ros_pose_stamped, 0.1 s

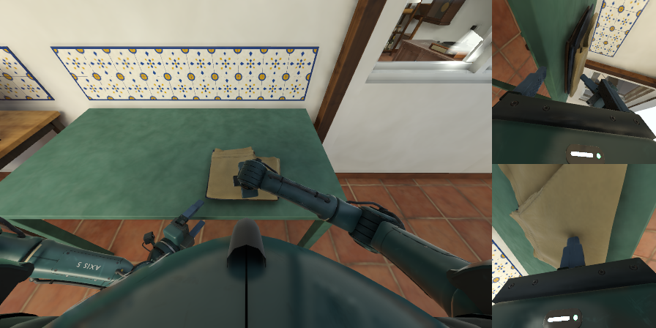R 473 5 872, 50 10 -86, -85 -14 -51, 0. L 355 153 855, 86 -46 -23, 20 -12 97, 99. Base. Head 0 48. Camera 108 0 1382, 67 0 -74, 0 -100 0
right_pose: {position: {x: 0.4728, y: 0.0049, z: 0.8723}, orientation: {x: -0.736, y: 0.624, z: -0.163, w: 0.205}}
right_gripper: {position: 0.0000}
left_pose: {position: {x: 0.3551, y: 0.1530, z: 0.8552}, orientation: {x: 0.674, y: 0.400, z: 0.323, w: 0.530}}
left_gripper: {position: 0.0986}
base: {forward: 0.0000, left: 0.0000, turn_left: 0.000}
head: {pan: 0.002, tilt: 0.838}

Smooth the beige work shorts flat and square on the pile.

right_pose: {position: {x: 0.4718, y: 0.0139, z: 0.8903}, orientation: {x: -0.736, y: 0.624, z: -0.163, w: 0.206}}
left_pose: {position: {x: 0.3551, y: 0.1530, z: 0.8553}, orientation: {x: 0.674, y: 0.400, z: 0.323, w: 0.531}}
base: {forward: 0.0000, left: -0.0001, turn_left: 0.000}
